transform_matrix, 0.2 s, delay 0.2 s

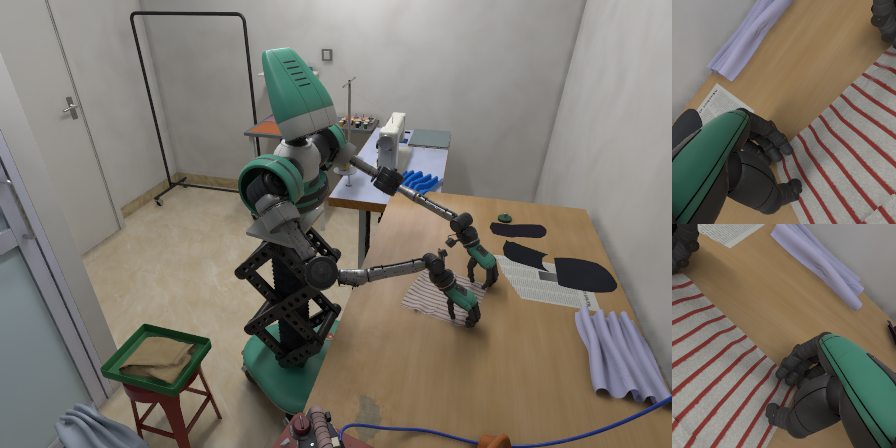R 641 -151 818, 0 0 -100, 100 1 0, 29, tips 15 24 124, 21 69 125, 4 69 126, -13 70 122, -27 71 109. L 682 49 817, 0 -1 -100, -92 38 0, 29, tips 15 -25 124, 21 -69 126, 4 -69 126, -13 -69 122, -28 -71 109. Base. Camera 616 -1192 1731, -30 81 -51, 94 34 -1
right matrix: -0.013 1.000 0.004 0.641 1.000 0.013 0.005 -0.151 0.005 0.004 -1.000 0.818; gripper: 0.029; thumb: 0.015 0.024 0.124; index: 0.021 0.069 0.125; middle: 0.004 0.069 0.126; ring: -0.013 0.070 0.122; little: -0.027 0.071 0.109
left matrix: -0.383 -0.924 0.001 0.682 -0.924 0.383 -0.005 0.049 0.004 -0.003 -1.000 0.817; gripper: 0.029; thumb: 0.015 -0.025 0.124; index: 0.021 -0.069 0.126; middle: 0.004 -0.069 0.126; ring: -0.013 -0.069 0.122; little: -0.028 -0.071 0.109
base: 0.000 0.000 0.000

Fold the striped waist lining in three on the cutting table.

right matrix: -0.013 1.000 0.004 0.641 1.000 0.013 0.005 -0.151 0.005 0.004 -1.000 0.816; middle: 0.004 0.069 0.125; ring: -0.012 0.070 0.121
left matrix: -0.385 -0.923 0.000 0.682 -0.923 0.385 -0.005 0.049 0.005 -0.002 -1.000 0.815; index: 0.021 -0.068 0.126; middle: 0.004 -0.069 0.125
